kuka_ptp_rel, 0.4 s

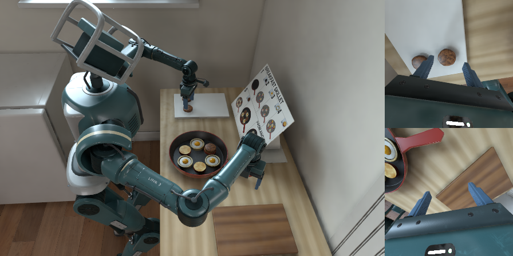R joints 83 44 -80 88 -95 94 -11, 520 -238 143, 1 1 -100, 81 -58 0, 90. L joints 60 70 -69 113 77 -87 10, 400 329 71, 1 1 -100, -53 -85 -1, 70. Torso joints 380. Base. Camera 190 -853 1068, 14 70 -70, 99 -16 3

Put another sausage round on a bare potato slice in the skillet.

L: PTP_REL {A1 -1.01, A2 0.65, A3 -0.30, A4 -0.37, A5 -0.43, A6 1.37, A7 0.18}
